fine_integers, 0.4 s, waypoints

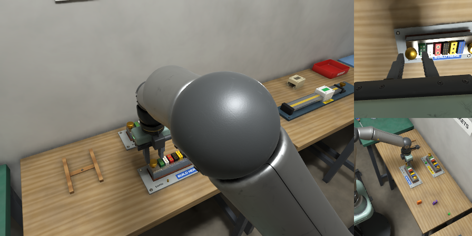R 516 120 94, 0 0 -100, -1 -100 0, 35. Camera 83 303 632, 66 -40 -64, -49 -87 3
51558,12035,9355,-31406,88,-78,3461

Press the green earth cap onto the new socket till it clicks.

52902,2556,10697,-30686,-7131,967,3462
